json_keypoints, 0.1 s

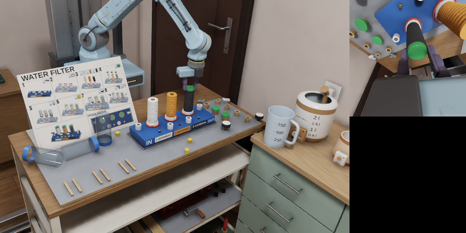R 568 219 979, 0 -1 -100, -25 -97 1, 37. Base. Camera 1547 -616 1584, -69 52 -51, 58 81 5
{"arm": {"points": [568.6, 220.5, 1099.5, 575.5, 246.6, 979.2, 561.4, 191.9, 979.8]}, "base": [0.0, 0.0, 0.000]}

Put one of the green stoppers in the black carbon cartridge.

{"arm": {"points": [568.1, 221.3, 1100.5, 576.5, 252.7, 980.2, 559.7, 187.7, 980.8]}}
